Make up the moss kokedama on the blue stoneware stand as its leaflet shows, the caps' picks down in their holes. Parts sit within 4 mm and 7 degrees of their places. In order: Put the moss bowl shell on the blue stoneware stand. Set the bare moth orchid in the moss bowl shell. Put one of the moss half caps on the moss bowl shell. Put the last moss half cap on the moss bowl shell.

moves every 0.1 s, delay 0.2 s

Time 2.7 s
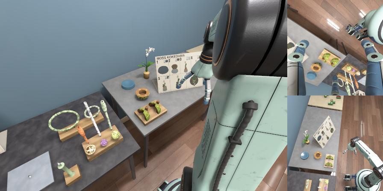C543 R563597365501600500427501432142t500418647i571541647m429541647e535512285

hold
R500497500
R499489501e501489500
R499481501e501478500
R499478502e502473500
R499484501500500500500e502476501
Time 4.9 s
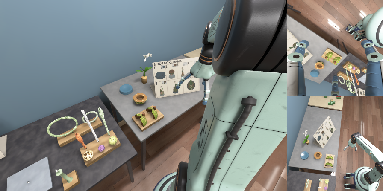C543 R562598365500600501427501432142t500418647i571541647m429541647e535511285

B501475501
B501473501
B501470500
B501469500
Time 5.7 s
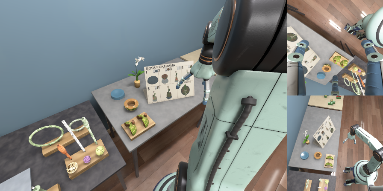C543 R562598365500600501427501432142t500418647i571541647m429541647e536511286

B501462501
B502461500
B502461500
B502461500
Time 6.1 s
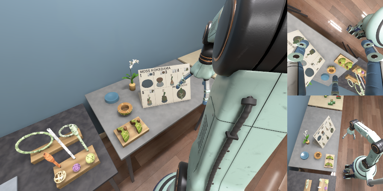C543 R562598365500600501427501432142t500418647i571541647m429541647e534511284

B502460500
B502461500
B502461501
B501461501
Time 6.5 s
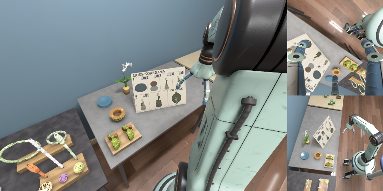C543 R562598365500600501427501432142t500418647i571541647m429541647e536511285

B501461500
B502463500
B502464500
B502466501
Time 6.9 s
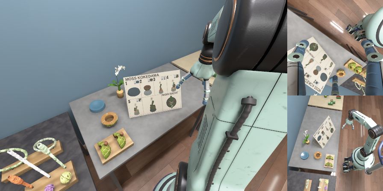C543 R562598365500600501427501432142t500418647i571541647m429541647e534511284

B501466501
B501468500
B501470500
B502471500
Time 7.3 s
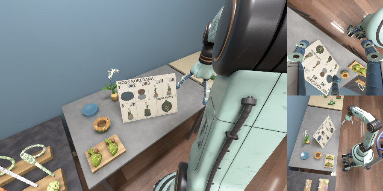C543 R562598365500600501427501432142t500418647i571541647m429541647e535511284

B501473500
B501476500
B501478500
B501481500
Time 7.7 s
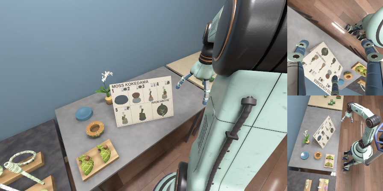C543 R562598365500600501427501432142t500418647i571541647m429541647e535511284

B501483500
B501486501
B500488501
B500491500
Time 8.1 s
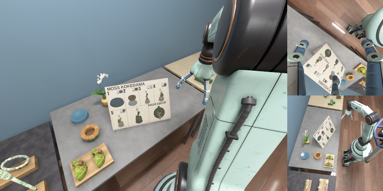C543 R562598365500600501427501432142t500418647i571541647m429541647e535511285

B500494499
hold
B504499500
B514498500
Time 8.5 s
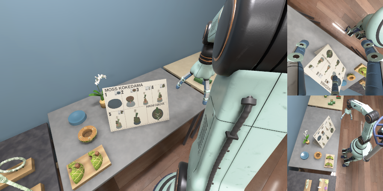C543 R562598365500600501427501432142t500418647i571541647m429541647e535511285

B529497500
B543496500
B552494500
B555494500
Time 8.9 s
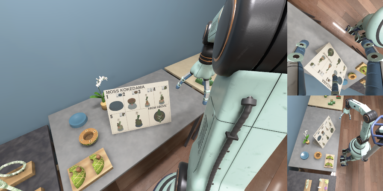C543 R562598365500600501427501432142t500418647i571541647m429541647e536511284

B551495500
B542496500
B529497500
B514498500
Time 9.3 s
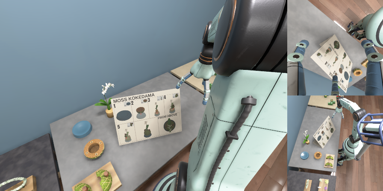C543 R563598365501600500427501432142t500418647i571541647m429541647e538511283

hold
R503499497
hold
hold
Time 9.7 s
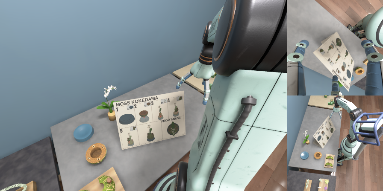C543 R562598365501600500427501432142t500418647i571541647m429541647e536511285

hold
hold
hold
hold
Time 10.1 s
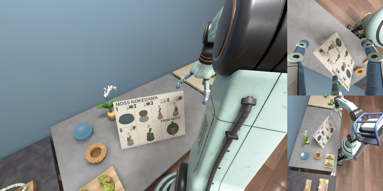C543 R562598365500600501427501432142t500418647i571541647m429541647e536511285

hold
R491504498t500503500i497498500m503498500
R481509495499500500500t500505500i496498500m504498500
R469515491498500499500i496498500m504498500
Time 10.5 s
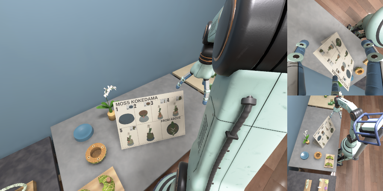C543 R562598365500600501427501432142t500418647i571541647m429541647e536511285

R458521487498501499500t500504501i495497502m505497502
R452524484498501500500t500512503i483490504m517490504
R449525483498500500500t500502501i496498501m504498501
R448526482498500500500t500508501i489494501m511494501
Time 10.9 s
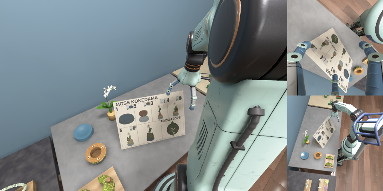C543 R547606360502600498426500432133t500425647i564537648m436537648e534510282

R447526482498500500500t500494498i509505497m491505497
R448525483498500500500
R447526482
R447526482499500501500t500498499
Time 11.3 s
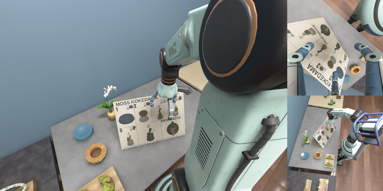C543 R527616353503600496426500432116t500431649i556533649m444533649e531510280

R447526482499500501500
R447526483
R447526483
R447527482499501501500
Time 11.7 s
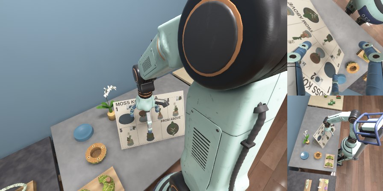C543 R501629344504600494427499432134t500424647i565537647m435538647e527511285

R448526482
R448526484
R447527484500500502500
R447528485501500502500
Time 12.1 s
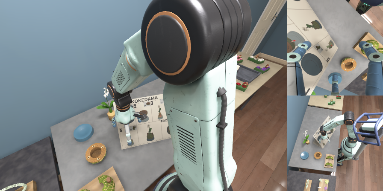C543 R478640336504600494426499433135t500424647i565538647m435538647e517515292

R447528486502500502500
R448529487502500502500
R449529488503500502500
R454526489503500503500
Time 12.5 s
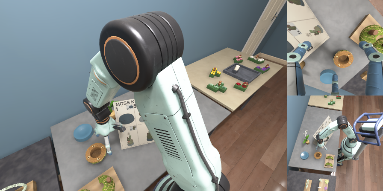C543 R458651329503600495426499433135t500424647i565538647m435538647e501522298

R463522491503500503500
R476515494
R487508498
R494503500
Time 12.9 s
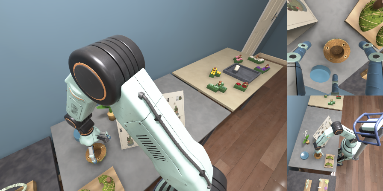C543 R437663324501600500426501432135t500424647i565538647m435538647e486532299

hold
hold
hold
hold
R499505500
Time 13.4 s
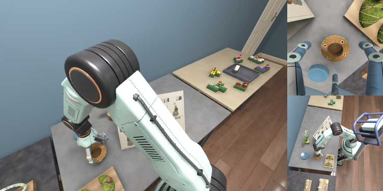C543 R435664323500600500426500433135t500424647i565538647m435538647e484533299

R498510500t500501500
R498517500t500506501i494497501m506497501
R497523501t500502500i498499500m502499500
R498525501t500506501i492496502m507496502
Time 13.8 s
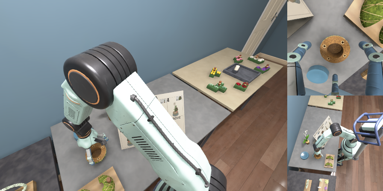C543 R434667323500600500426500433134t500425647i565537647m435538647e482535300

R499523500t500499500i501500500m499500500
R500518500i502501499m498501499
R500513500t500497499
R500507500
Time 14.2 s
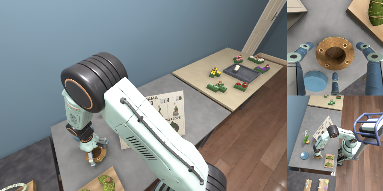C543 R433678323500600500426500432125t500429647i561535648m439535648e477541303

R500503500
hold
hold
hold
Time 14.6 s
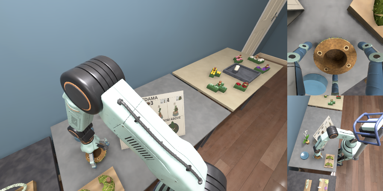C543 R433680324500600500426500433130t500427647i563536647m437536647e475544304

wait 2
Rt500506500i496498500m504498500
hold
Rt500505500i496498500m504498500
Ri496498500m504498500
Ri496498500m504498500
Rt500502500i496498500m504498500
Rt500503500i496498500m504498500
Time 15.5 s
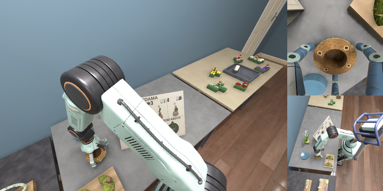C543 R433680324500600500426500433116t500433647i557533647m443533647e475544304

Rt500503500i496497500m504497500
Rt500503500i496497500m504497500
Rt500503500i496497500m504497500
Rt500503500i496498500m504498500
Rt500504500i499500500m500501500
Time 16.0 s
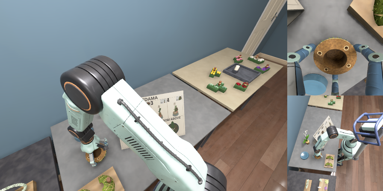C543 R433680324500600500426500433108t500436647i553531647m447531647e475544304

Rt500501500i497499500m503499500
Rt500503500i494497500m506496500
R500498500i494496500m507496500
R500493500t500504500i493496500m507496500
R499488500500502500500
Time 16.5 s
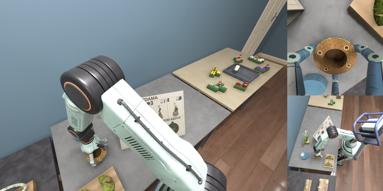C543 R433680324500600500426500433103t500439646i551530646m448530646e475544304

R498484501500505500500
R497485503500510500500
R495490506500517500500
R493495508500523499500
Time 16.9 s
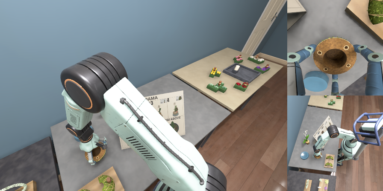C543 R433676324500600500424500435101t500439646i550529646m449529646e477541303

R491498509500526500500
R491499509500526500500
R492499509500527500500
R492499509500527500500
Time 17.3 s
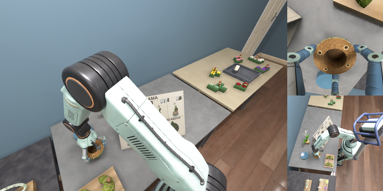C543 R430673327500600500407500463101t500439646i550528646m450529646e477541303

R492499508500527500500
R492498508501527500500
R492498509501527500500
R492497509500527500500
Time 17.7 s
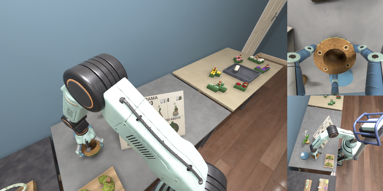C543 R426672331500600499400500503101t500440646i550528646m450529646e476543305

R492497509500527500500
R492497509500528500500
R492496509500528500500
R492495509500527500500
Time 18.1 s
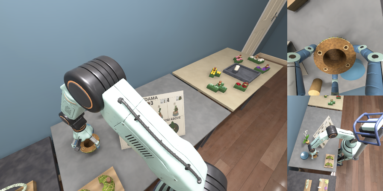C543 R423671334500600500410500543100t500440646i549528646m450528646e475545306

R492495509500527500500
R493495508500527500500
R492495508501527500500
R492495509501527500500
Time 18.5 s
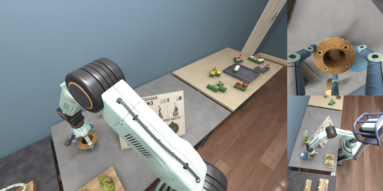C543 R419669338500600500436500577100t500440646i549528646m450528646e474547307

R492496509500527501500
R493496509500527501500
R493496509500528500500
R493497508500527500500
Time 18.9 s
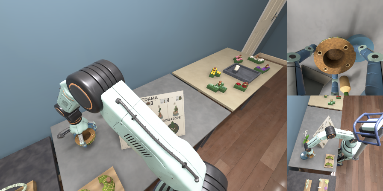C543 R416668342500600500472500596100t500440646i549528646m450528646e474549309

R493498508500527500500
R492499509500527500500
R492500509500528500500
R493501509500528500500
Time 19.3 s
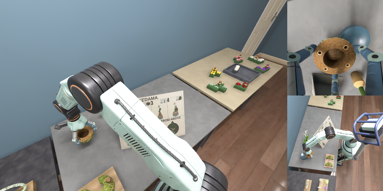C543 R413666345500600500509500600100t500440646i549528646m450528646e473551310

R493501509501527500500
R493502509501527500500
R492503508500527500500
R492503508500527500500
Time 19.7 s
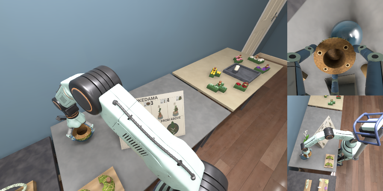C543 R410666349500600500549500587100t500440646i549528646m450528646e471555312

R493503508500527500500
R493503509500527500500
R493504509500527500500
R493504509501528500500
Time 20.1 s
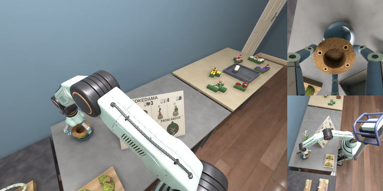C543 R406668353500600500583500555100t500440646i549528646m450528646e469560314

R494504508501527500500
R494503507500524500500
R495503506500521500500
R497502505500516500500
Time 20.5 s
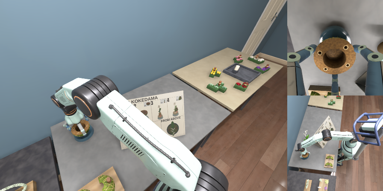C543 R403670357500600500598500522100t500440646i549528646m450528646e467565315

R498501503500509500500
R499501501500504500500
hold
R500499500
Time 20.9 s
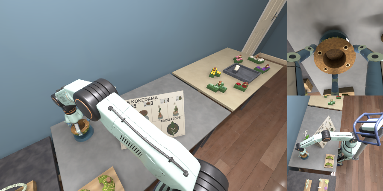C543 R401671359500600500600500492100t500440646i549528646m450528646e466568317

hold
hold
hold
R500501500
